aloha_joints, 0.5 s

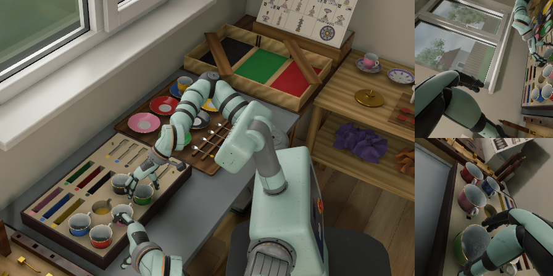R joints 112 72 -75 128 92 -73 77, 522 -86 83, 0 0 -100, 84 55 0, 77, tips 13 -5 105, 20 85 106, 5 84 106. L joints 29 88 49 113 143 -81 -5, 471 310 329, 58 -26 -77, -31 81 -50, 81, tips 13 10 103, 18 -89 104, 3 -90 105. Torso joints 72. Camera 241 1026 1259, 7 -77 -64, -99 -15 7
[0.509, 1.529, 0.848, 1.977, 2.489, -1.412, -0.091, 1.00, 0.013, 0.010, 0.103, 0.018, -0.089, 0.104, 0.003, -0.090, 0.105, 1.955, 1.259, -1.316, 2.240, 1.606, -1.282, 1.342, 0.96, 0.013, -0.005, 0.105, 0.020, 0.085, 0.106, 0.005, 0.084, 0.106, 0.072]

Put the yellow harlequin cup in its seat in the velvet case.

[0.509, 1.529, 0.849, 1.977, 2.489, -1.412, -0.091, 1.00, 0.013, 0.010, 0.103, 0.018, -0.089, 0.104, 0.003, -0.089, 0.105, 1.964, 1.525, -1.268, 2.286, 1.763, -1.295, 1.236, 0.96, 0.013, -0.006, 0.105, 0.020, 0.085, 0.106, 0.005, 0.085, 0.105, 0.072]
